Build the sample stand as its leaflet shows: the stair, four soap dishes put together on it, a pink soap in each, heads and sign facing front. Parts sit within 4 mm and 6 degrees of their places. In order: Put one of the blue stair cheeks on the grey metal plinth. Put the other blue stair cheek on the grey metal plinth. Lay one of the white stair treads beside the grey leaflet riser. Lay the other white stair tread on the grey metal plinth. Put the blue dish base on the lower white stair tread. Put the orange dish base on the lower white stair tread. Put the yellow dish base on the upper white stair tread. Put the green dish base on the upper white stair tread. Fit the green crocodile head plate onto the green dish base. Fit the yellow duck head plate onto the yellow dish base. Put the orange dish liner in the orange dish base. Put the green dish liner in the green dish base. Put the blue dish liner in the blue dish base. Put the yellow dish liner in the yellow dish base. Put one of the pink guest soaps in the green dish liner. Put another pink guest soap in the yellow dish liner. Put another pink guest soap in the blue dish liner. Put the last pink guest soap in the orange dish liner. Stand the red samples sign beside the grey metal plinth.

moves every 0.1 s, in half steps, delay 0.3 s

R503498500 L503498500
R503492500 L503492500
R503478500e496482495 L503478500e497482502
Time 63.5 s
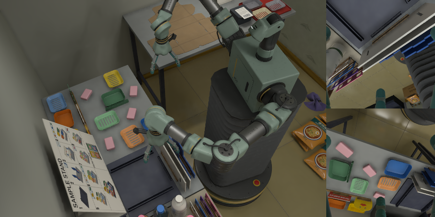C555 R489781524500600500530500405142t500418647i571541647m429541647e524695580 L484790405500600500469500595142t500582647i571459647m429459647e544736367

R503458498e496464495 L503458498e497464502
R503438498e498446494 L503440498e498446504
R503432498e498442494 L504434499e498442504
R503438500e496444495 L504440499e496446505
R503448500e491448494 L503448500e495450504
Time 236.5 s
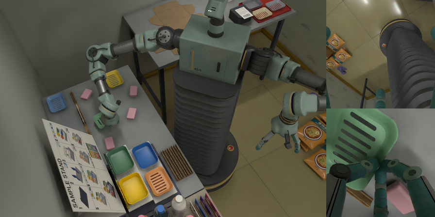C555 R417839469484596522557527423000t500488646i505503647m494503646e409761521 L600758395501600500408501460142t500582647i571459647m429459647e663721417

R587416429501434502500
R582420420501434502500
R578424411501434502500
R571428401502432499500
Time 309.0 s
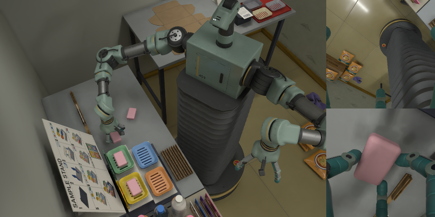C555 R426828446499600500407499464053t500461647i525517645m471519646e422760516 L579758369501600500401501484142t500582647i571459647m429459647e645721375

R604420449
R597434439502494499500t500515496i501494500m506486497
R588450431500494500500e515480394
R574470426500494500500
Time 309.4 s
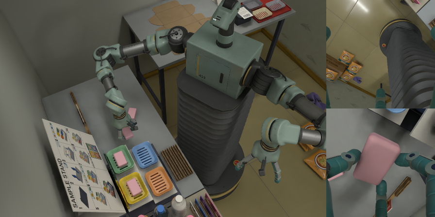C555 R441816442499600500408499461053t500461647i525516645m471518646e420755511 L579758369501600500401501484142t500582647i571459647m429459647e645721375

R562490426
R547512429500496497500i502493499
R536532435499496498500
R527550447499496498500
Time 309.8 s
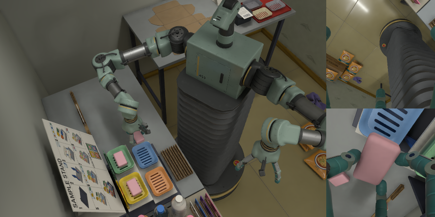C555 R455808430499600500409499458054t500461647i526516645m471518646e422750495 L579758369501600500401501484142t500582647i571459647m429459647e645721375

R519564458499496498500
R511566474500496500500
R505560486e520554490
R502542496498498501500
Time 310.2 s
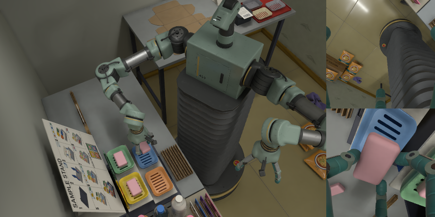C555 R461814420500600500410500456054t500460647i526515645m471518646e427753482 L579758369501600500401501484142t500582647i571459647m429459647e645721375

hold
hold
R500500503
hold
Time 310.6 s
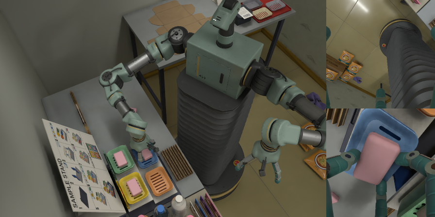C555 R462824417500600501411500455054t500460647i526515645m471518646e430762479 L579758369501600500401501484142t500582647i571459647m429459647e645721375

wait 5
R496508508500506497500
R493518510500512497500
R493526510500514497500
R495526506500512497500
